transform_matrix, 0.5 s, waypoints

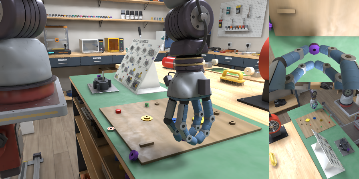R 566 -252 66, 1 -13 -99, 100 4 0, 18, tips 19 -16 146, 18 18 147, -18 7 143, -18 -7 143. Base. Camera 288 -566 289, 39 88 -27, 91 -41 0
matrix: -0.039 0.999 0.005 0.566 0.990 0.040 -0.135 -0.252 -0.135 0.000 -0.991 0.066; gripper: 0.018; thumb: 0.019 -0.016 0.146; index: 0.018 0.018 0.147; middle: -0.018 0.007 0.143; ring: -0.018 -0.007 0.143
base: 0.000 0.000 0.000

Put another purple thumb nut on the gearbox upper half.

matrix: -0.364 0.930 0.044 0.575 0.922 0.366 -0.126 -0.126 -0.134 -0.006 -0.991 0.129; gripper: 0.004; thumb: 0.019 -0.008 0.144; index: 0.018 0.006 0.142; middle: -0.018 0.005 0.143; ring: -0.018 -0.005 0.143
